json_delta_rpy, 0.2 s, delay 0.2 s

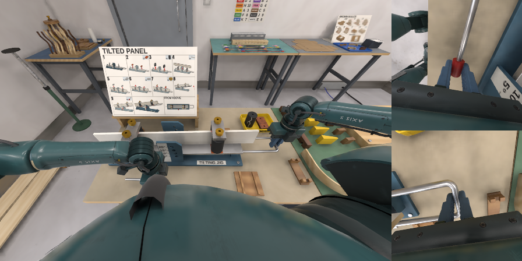R 341 -444 72, 1 0 -100, -24 -97 0, 12. L 324 62 43, 0 -4 -100, 96 -29 1, 21. Base. Head -15 49. Camera 106 -21 549, 64 -17 -75, -26 -97 0

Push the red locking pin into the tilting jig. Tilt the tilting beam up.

{"right": {"position": {"x": 0.8, "y": 2.7, "z": 26.4}, "grip": 0.00}, "left": {"position": {"x": -6.6, "y": -5.9, "z": 20.1}, "rotation": {"roll": 0.3, "pitch": -0.1, "yaw": -13.5}, "grip": 0.08}}
